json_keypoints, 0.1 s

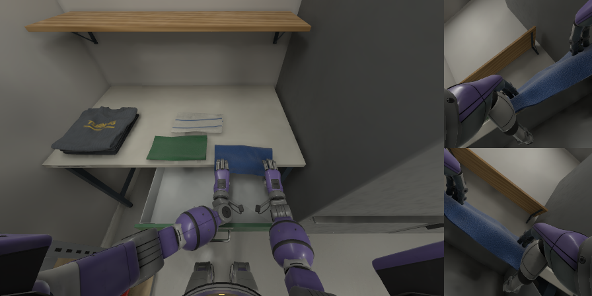R 442 -209 785, 75 0 -66, 66 0 75, 85, tips 15 -3 124, 21 96 126, 4 97 125, -13 97 122. L 443 -11 784, 75 0 -66, -66 0 -75, 84, tips 15 3 125, 21 -96 125, 4 -96 125, -13 -97 121. Base. Head 0 52. Camera 77 0 1429, 62 0 -78, 0 -100 0
{"right": {"points": [351.9, -208.8, 864.0, 407.9, -208.6, 745.7, 476.7, -208.9, 824.4], "thumb": [14.6, -3.2, 124.2], "index": [20.8, 96.1, 125.8], "middle": [3.8, 96.6, 125.4], "ring": [-12.9, 97.0, 122.0]}, "left": {"points": [352.6, -11.1, 863.5, 408.7, -11.2, 745.3, 477.1, -11.3, 823.4], "thumb": [14.9, 2.6, 124.6], "index": [20.7, -96.2, 125.3], "middle": [4.1, -96.3, 125.4], "ring": [-12.7, -97.2, 121.5]}, "base": [0.0, 0.0, 0.000], "head": [0.001, 0.900]}

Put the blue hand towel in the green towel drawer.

{"right": {"points": [355.0, -208.8, 866.2, 415.1, -208.6, 752.7, 475.4, -208.9, 821.4], "thumb": [15.6, 11.9, 125.2], "index": [20.8, 90.1, 126.8], "middle": [3.8, 92.6, 125.4], "ring": [-12.9, 92.3, 122.1]}, "left": {"points": [355.9, -11.1, 865.8, 413.0, -11.2, 749.1, 478.7, -11.3, 823.5], "thumb": [14.9, 1.6, 124.6], "index": [20.8, -93.4, 125.4], "middle": [4.1, -94.6, 125.4], "ring": [-12.7, -95.2, 121.5]}, "base": [-0.1, 0.1, 0.000]}
